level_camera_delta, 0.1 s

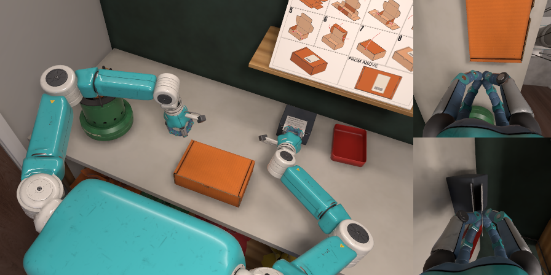R 319 974 764, 37 35 86, 76 -65 -7, 0, tips 0 -5 121, 6 0 122, 0 6 122, -6 0 122. L -66 909 710, 17 98 7, 38 0 -93, 5, tips 0 9 124, 8 0 123, 0 -9 123, -9 0 123. Base. Camera 1945, 1 80 60, 100 -1 0

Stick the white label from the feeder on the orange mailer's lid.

R493471485500500500500t500516489i473500479m500474480r527500478 L500500500500500500499t500499500i500500500m500501500r500500500 B500500500
